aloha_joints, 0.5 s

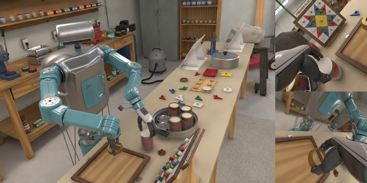R joints 88 47 -88 61 122 -93 -107, 500 -320 132, 0 1 -100, -49 87 1, 66, tips 15 6 125, 24 87 125, 6 87 125. L joints 82 -10 -87 58 43 -66 61, 573 -131 109, 0 0 -100, -96 27 0, 63, tips 15 -8 124, 24 -86 125, 7 -85 125. Torso joints 303. Base. Camera 1038 -963 818, -46 77 -44, 88 48 -8
[1.435, -0.176, -1.517, 1.018, 0.742, -1.156, 1.056, 0.65, 0.015, -0.008, 0.124, 0.024, -0.086, 0.125, 0.007, -0.085, 0.125, 1.530, 0.823, -1.530, 1.059, 2.137, -1.631, -1.874, 0.68, 0.015, 0.006, 0.125, 0.024, 0.087, 0.125, 0.006, 0.087, 0.125, 0.303, 0.000, 0.000, 0.000]

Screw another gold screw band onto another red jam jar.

[1.432, -0.176, -1.518, 1.017, 0.739, -1.152, 1.057, 0.64, 0.015, -0.008, 0.124, 0.023, -0.085, 0.126, 0.007, -0.085, 0.125, 1.529, 0.823, -1.530, 1.058, 2.137, -1.631, -1.875, 0.53, 0.018, 0.043, 0.118, 0.022, 0.067, 0.123, 0.007, 0.070, 0.122, 0.303, 0.000, 0.000, 0.000]
